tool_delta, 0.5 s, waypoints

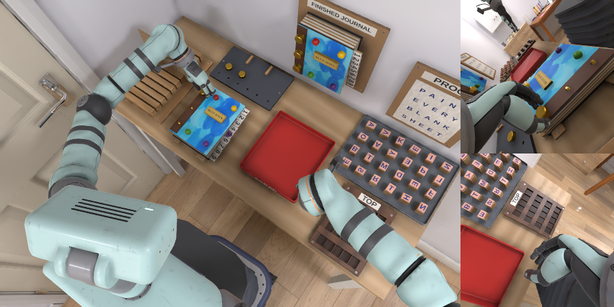R 70 861 228, -39 71 59, 39 70 -59, 19, tips 12 24 104, 20 55 105, 5 56 105. L -207 966 597, 0 100 0, -79 0 62, 27, tips 13 -20 104, 20 -59 105, 5 -59 105. Base. Camera 1029, -12 92 36, 99 12 0

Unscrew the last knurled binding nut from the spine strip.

R500500499500500500501t500500500i500501500m500500500 L500499499499500481475t502474491i499515496m500515496 B500500500
